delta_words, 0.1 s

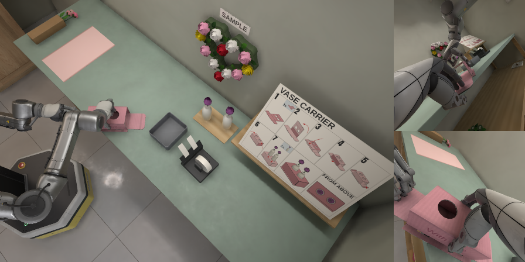R -409 1085 552, 0 100 6, 3 -6 100, 89, tips 10 -2 134, 26 105 136, 7 103 135, -11 46 60. L -577 1124 551, 67 74 -2, -74 67 2, 22, tips 15 -32 134, 24 -69 136, 6 -70 136, -12 -70 131. Base. Camera 1930, 0 91 40, 100 0 0

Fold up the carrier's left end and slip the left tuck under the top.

R down 2 tipaway 0 close 15t499518501i500490501m499491500r500499501 L right 10 tipaway 0 open 1t500500500 B500500500
